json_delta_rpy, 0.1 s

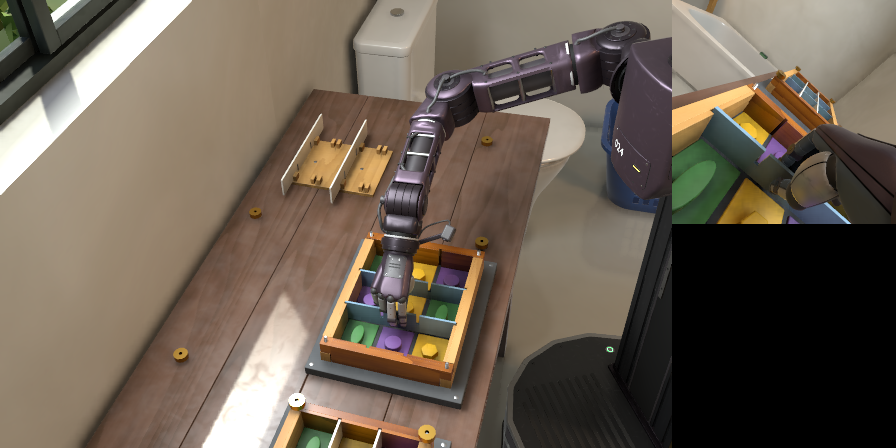R 552 88 48, 4 13 -99, 48 87 13, 0, tips 13 35 103, 19 45 105, 5 45 105, -8 36 47, -18 35 42. Base. Camera 766 947 1076, -10 -74 -67, -98 20 -7

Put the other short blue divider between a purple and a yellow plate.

{"arm": {"position": {"x": 0.2, "y": 0.5, "z": -1.4}}}
